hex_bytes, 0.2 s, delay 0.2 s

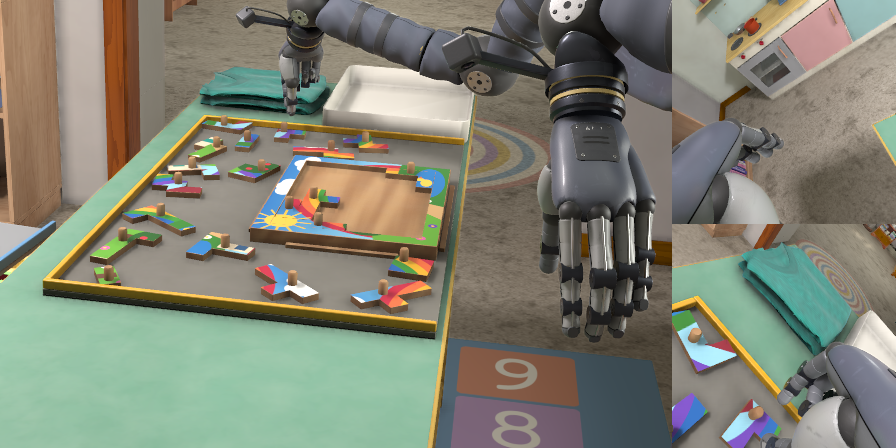R -56 523 1901, 0 100 0, -14 0 99, 17, tips 15 25 125, 15 69 125, 6 44 74, -10 41 65, -22 39 59. L 200 364 807, 0 100 0, -2 0 100, 96, tips 15 12 123, 21 -106 124, 4 -106 125, -13 -107 122, -28 -104 102. Base. Camera 595, 2 37 93, 100 -5 0

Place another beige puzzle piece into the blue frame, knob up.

81381082C7F17F7844D41800800800800800800800800800800800800800800800800800800800800800000800800800800800800800800800800800800800800800800800800
